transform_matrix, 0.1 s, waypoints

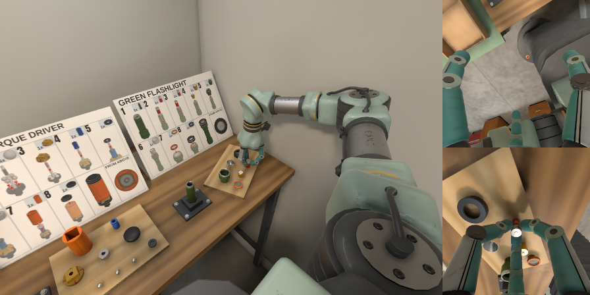R 433 -541 41, 0 0 -100, -87 50 0, 14, tips 0 -15 147, 13 8 147, -12 7 148. L 247 191 366, 0 0 -100, 0 -100 0, 142, tips 0 82 147, 71 -41 147, -71 -41 147. Base. Head -44 39. Camera 86 -61 580, 56 -54 -63, -70 -72 0
right matrix: -0.498 -0.867 -0.001 0.433 -0.867 0.498 0.001 -0.541 0.000 0.001 -1.000 0.041; gripper: 0.014; thumb: 0.000 -0.015 0.147; index: 0.013 0.008 0.147; middle: -0.012 0.007 0.148
left matrix: 1.000 0.002 -0.003 0.247 0.002 -1.000 -0.002 0.191 -0.003 0.002 -1.000 0.366; gripper: 0.142; thumb: 0.000 0.082 0.147; index: 0.071 -0.041 0.147; middle: -0.071 -0.041 0.147
base: 0.000 0.000 0.000
head: -0.770 0.679

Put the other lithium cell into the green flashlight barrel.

right matrix: -0.506 -0.862 -0.002 0.434 -0.862 0.506 0.000 -0.541 0.001 0.002 -1.000 0.043; gripper: 0.000; thumb: 0.000 -0.009 0.144; index: 0.006 0.003 0.143; middle: -0.004 0.002 0.142
left matrix: 1.000 0.001 -0.002 0.247 0.001 -1.000 -0.003 0.192 -0.002 0.003 -1.000 0.366
base: 0.000 0.000 0.001
head: -0.760 0.679
